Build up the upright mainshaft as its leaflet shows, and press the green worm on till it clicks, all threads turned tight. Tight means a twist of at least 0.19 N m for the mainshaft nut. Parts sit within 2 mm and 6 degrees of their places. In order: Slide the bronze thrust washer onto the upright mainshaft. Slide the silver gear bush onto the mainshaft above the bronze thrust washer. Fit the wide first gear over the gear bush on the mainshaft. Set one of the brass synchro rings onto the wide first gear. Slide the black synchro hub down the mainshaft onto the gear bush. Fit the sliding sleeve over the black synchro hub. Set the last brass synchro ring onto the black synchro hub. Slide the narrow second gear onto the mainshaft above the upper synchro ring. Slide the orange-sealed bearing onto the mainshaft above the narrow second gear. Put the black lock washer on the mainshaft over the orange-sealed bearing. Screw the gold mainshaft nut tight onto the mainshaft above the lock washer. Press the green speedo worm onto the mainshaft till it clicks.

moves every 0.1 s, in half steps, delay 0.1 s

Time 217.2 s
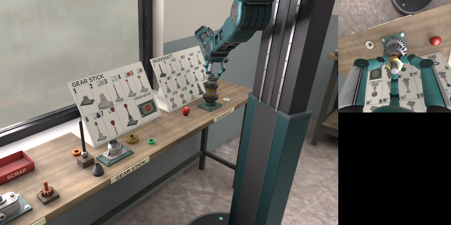C528 R565643626500600500400500509032t500476652i522512651m479512652e557579563

hold
hold
hold
hold
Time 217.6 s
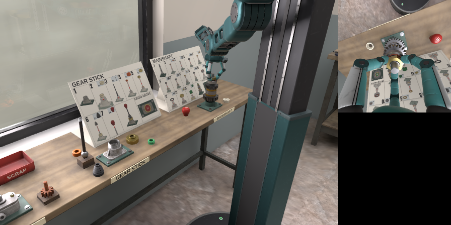C528 R565643626500600501400500503032t500476651i522513651m480512651e557582561

R502500499500502500500
R502500499500512500500
R502500499500524500500
R500500500500526500500
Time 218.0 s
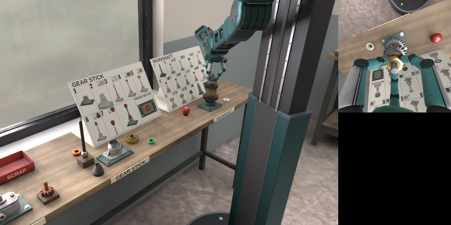C528 R565643626500600500400500508032t500476652i522513651m479512651e557580563

R500500500500522500500
hold
R500500497500510500500
Ri474484485m523487487
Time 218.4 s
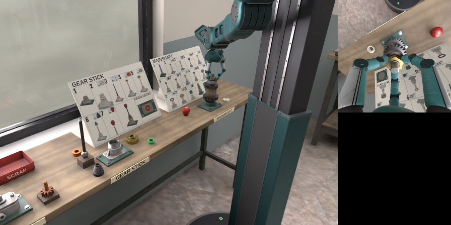C528 R565643626500600500402500518034t500475652i523513652m479512651e557576564

hold
Rt500516493i480487490m518490491
R500498497t500505498i493495497m506496497
Rt500499500i500500501m499500500
R502496496t500499500i501500500
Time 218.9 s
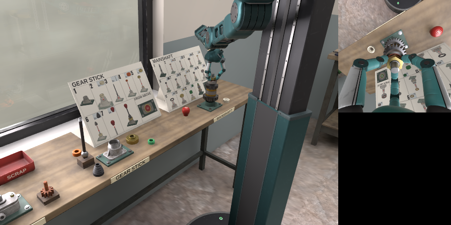C528 R565643626500600500402500519036t500474652i524514652m479512652e557576565

Rt500499500i501501500m499501500
R500492497t500498500m499501500
R499484498t500495500i504503500m495503500
R500464500500498500500t500494500i505503500m494504500
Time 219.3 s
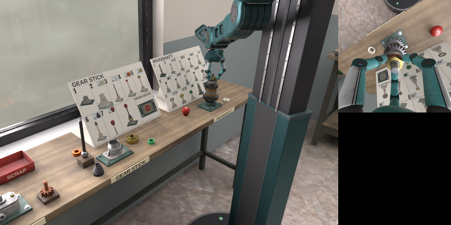C528 R565642626500600500402500521041t500471652i526515652m476514652e557576564

R497446500500494500500i503502500
R488440494500484500500
R475446483500474500500
R463464473500466500500
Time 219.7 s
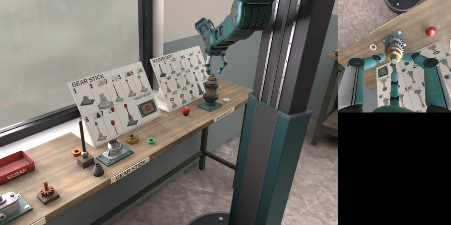C528 R564631625500600501401500513052t500466652i529517652m470517652e556581561

R453484462499462498500
R449500453499462498500
R444510447498462501500
R440520442498460501500
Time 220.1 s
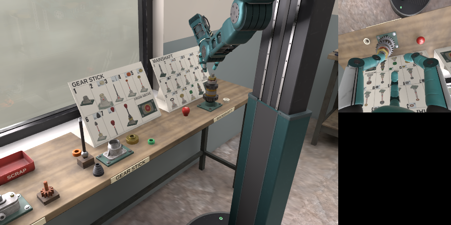C528 R554629617500600501401500486052t500466652i529517652m470517652e551593552

R437526437500460500500
R436532433500462500500
R434536429498462501500
R434538427498462501500
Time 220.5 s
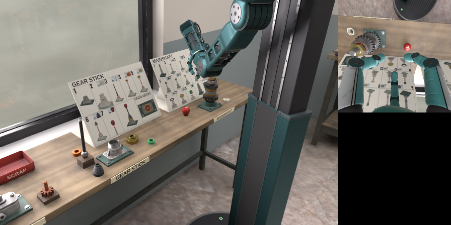C528 R541634604500600501409500459052t500466652i529517652m470517652e546605539

R433540425500462500500
R435544424500462500500
R435544421498460501500
R437544420498460501500
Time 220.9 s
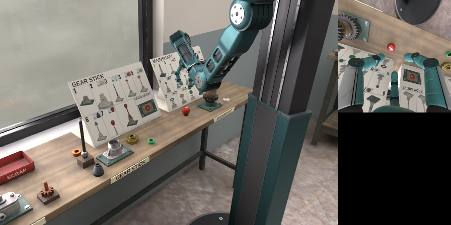C528 R527643588500600500424500435052t500466652i529517652m470517652e544613524

R440544420500462500500
R444542420500462500500
R447540417498462501500
R452538416498462501500
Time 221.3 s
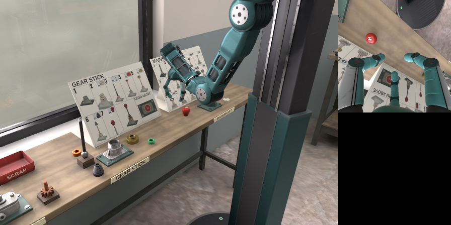C528 R514652572500600500445501416052t500466652i529517652m470517652e546619510

R457538417498462501500
R457538417498462501500
R454540417500460500500
R453542418501460502500
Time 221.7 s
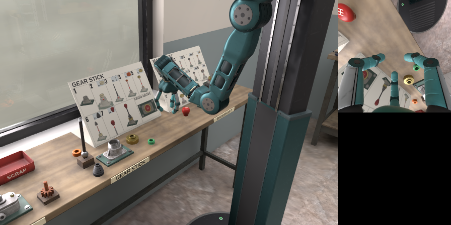C528 R504660554500600500470500405052t500466652i529517652m470517652e550622499

R450544418498462501500
R447546417498462501500
R448546422498464501500
R457538435498470501500
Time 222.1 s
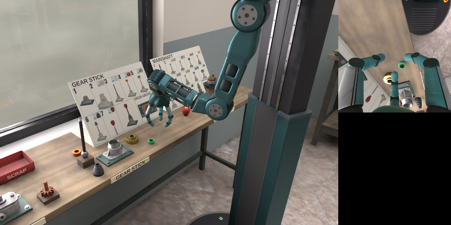C528 R493669537501600500498500400052t500466652i529517652m470517652e553623494

R468528452498478501500
R484514475500488503500
R494504492
hold
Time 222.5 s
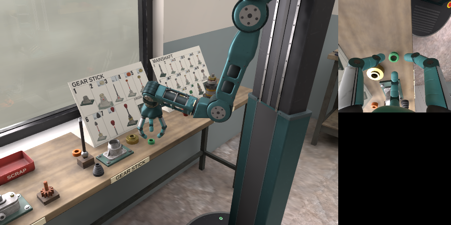C528 R488674528500600500512500401052t500466652i529517652m470517652e553623492

hold
hold
R498520501499498498500t500504500i496498500m504498500
R497540502
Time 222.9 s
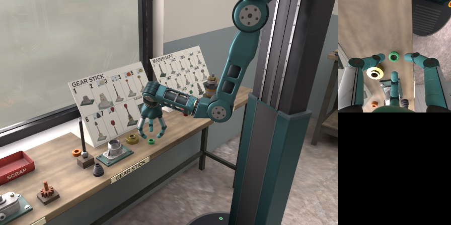C528 R488674528500600500512500401052t500466652i529517652m470517652e553623492

R497544502t500504500i496498500m504498500
R498534501t500504500i496498500m504498500
R500518500t500504500i496498500m504498500
Rt500504500i496498500m504498500
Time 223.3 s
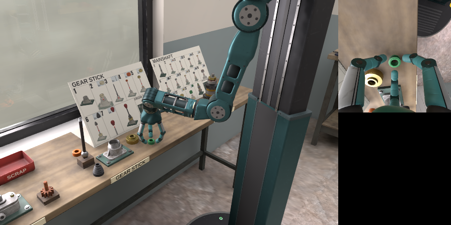C528 R487683529501600499513499401041t500472652i525514652m475515652e552623493

Rt500504500i496498500m504498500
R500500500t500504500i496498500m504498500
Rt500504500i496498500m504498500
Rt500504500i496498500m504498500
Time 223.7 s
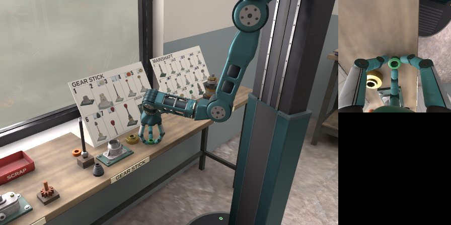C528 R487683529500600499513499401031t500477652i520512652m479512652e552623492

Rt500504500i496497500m504498500
Rt500505498i492495497m507496497
Rt500516492i479488487m521488488
Rt500526485i468481476m532481477
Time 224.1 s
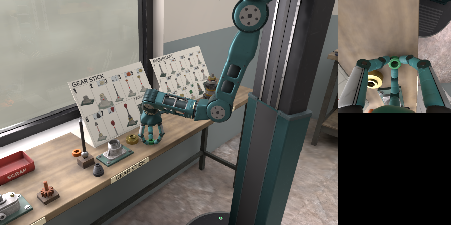C528 R487683529500600499513499401026t500479652i518511653m481511653e552623493

Rt500527484i466480473m534480474
Ri467481474
Ri467481475m533481475
hold
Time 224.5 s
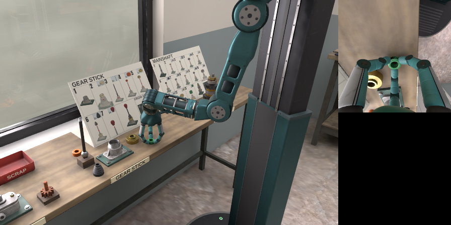C528 R487683529500600499513499401023t500480651i517510652m482510652e552623493

hold
R508480511500504500500
R520460525501510502500
R538452549501520502500
R554454567502528499500
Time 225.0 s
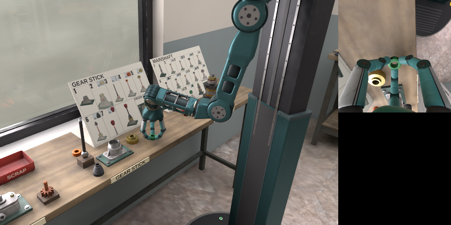C528 R491676534499600500505500400023t500480651i517510652m482510652e554623493

R561456577500532497500
R562456579499532498500
R562456579500532500500
R562454579502532499500
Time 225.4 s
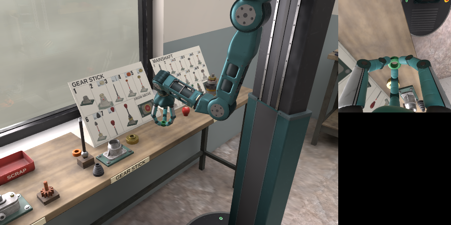C528 R504667550499600499482499402023t500480651i517510652m482510652e555623497

R562454579502532499500
R562454579502532499500
R562456579500530497500
R562454579500528497500
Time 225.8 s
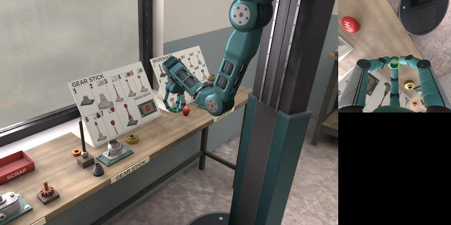C528 R518657566500600500460500408023t500480651i517510652m482510652e552622504

R560454580502528499500
R562454579502528499500
R562454579500526500500
R562454579500524500500
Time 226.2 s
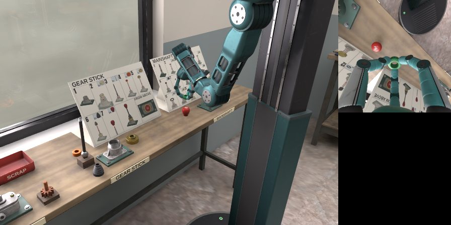C528 R531648583500600500443500418023t500480651i517510652m482510652e551618517

R562454579502522499500
R561456577502522499500
R561454577500520497500
R562454579499520498500
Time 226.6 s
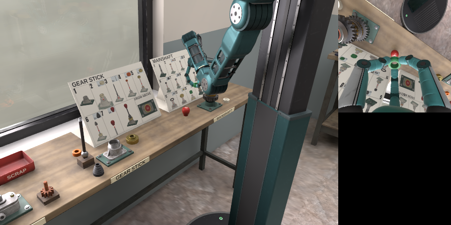C528 R544638599500600500431500428023t500480651i517510652m482510652e552611531

R562454579500518500500
R562456579503518500500
R562466579502516499500
R562478579502516499500
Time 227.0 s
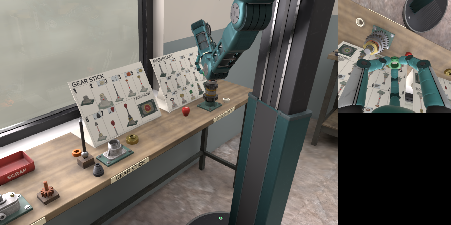C528 R557630616500600499422500438023t500480651i517510652m482510652e555600546

R551494564502512499500
R536508546502508499500
R516510523502504499500
R505504506
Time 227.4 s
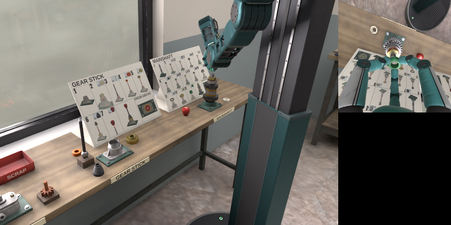C528 R566630626500600499418500443023t500480651i517510652m482510652e559593554

hold
hold
hold
hold
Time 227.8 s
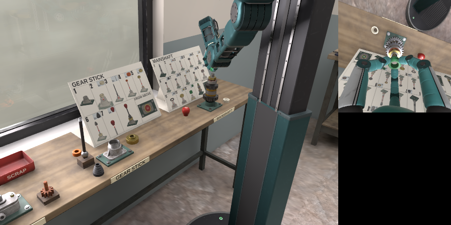C528 R566630626500600500418500443023t500480651i517510652m482510652e559593554

hold
R500516500
R498532501501500502500
R497534500
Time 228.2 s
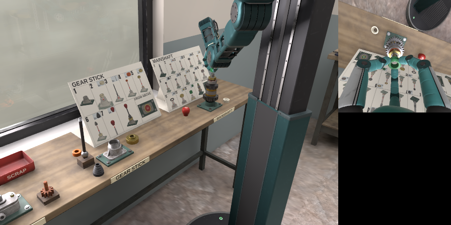C528 R565634626500600500418500443023t500480651i517510652m482510652e559594553

R500526500
R500524500
R500522500
R500518500
